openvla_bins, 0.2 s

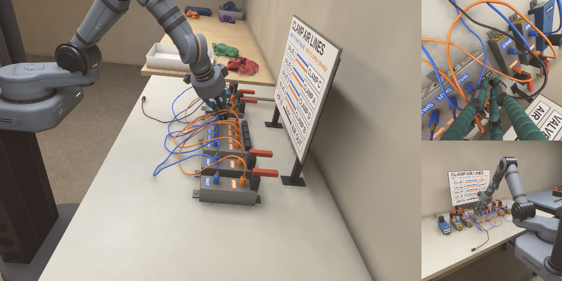R 47 -94 1007, 33 54 77, -20 -76 62, 18. Base. Camera 1362, 10 -83 -54

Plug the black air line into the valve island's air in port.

129 129 129 114 119 140 0 128 128 128
